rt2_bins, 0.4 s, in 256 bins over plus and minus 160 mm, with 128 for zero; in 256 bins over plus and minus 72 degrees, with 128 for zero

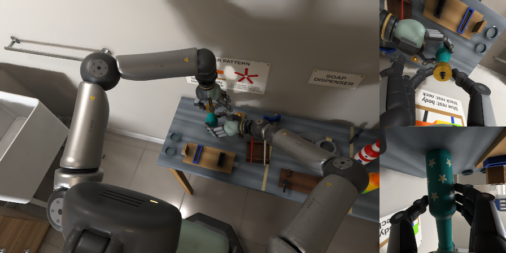R 587 74 92, 9 91 -42, -100 10 1, 47, tips 0 -34 144, 23 29 146, 0 30 146, -23 28 146. L 589 76 218, -1 0 -100, -41 91 0, 32, tips 0 25 145, 23 -79 145, 0 -24 146, -23 -78 145. Base. Camera 115 -157 1050, 38 30 -88, 37 -92 -15

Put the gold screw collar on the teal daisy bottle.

0 128 128 128 128 128 128 190 128 128 128 128 128 128 128 128 128 128 128 128 129 128 120 128 128 127 220 128 128 128 128 128 128 128 128 128 128 128 128 128 128 128
